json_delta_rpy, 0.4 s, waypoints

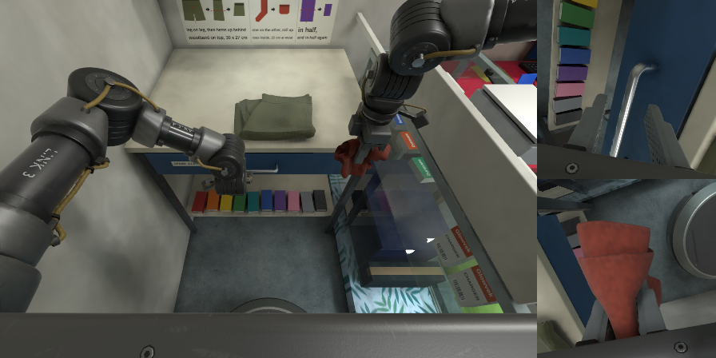R 506 -228 263, -2 0 -100, -100 8 2, 18. L 584 93 82, 67 1 -74, 74 0 67, 40. Base. Head 0 54. Camera 123 -1 696, 58 0 -81, 0 -100 0

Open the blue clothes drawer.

{"right": {"position": {"x": 0.1, "y": 0.4, "z": 0.3}, "grip": 0.11}, "left": {"position": {"x": 36.5, "y": 0.6, "z": -39.7}, "rotation": {"roll": -0.1, "pitch": -0.1, "yaw": -0.1}}, "base": {"forward": -0.2, "left": 0.0, "turn_left": 0.0}, "head": {"pan": 0.1, "tilt": 0.0}}
